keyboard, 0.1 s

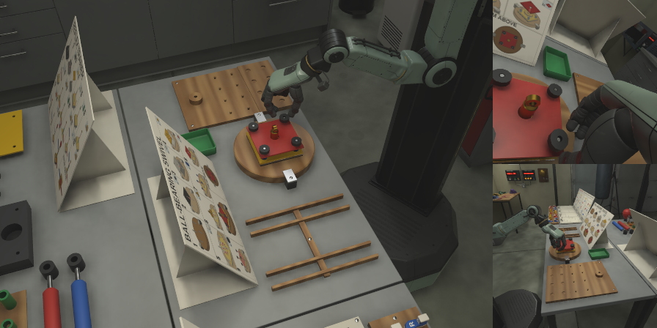R 91 993 1084, 0 100 -1, -98 0 20, 31, tips 20 31 149, 30 82 150, 8 80 149, -13 49 80. Base. Camera 1071, -1 75 66, 100 2 0

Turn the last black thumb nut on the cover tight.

> r1 s16
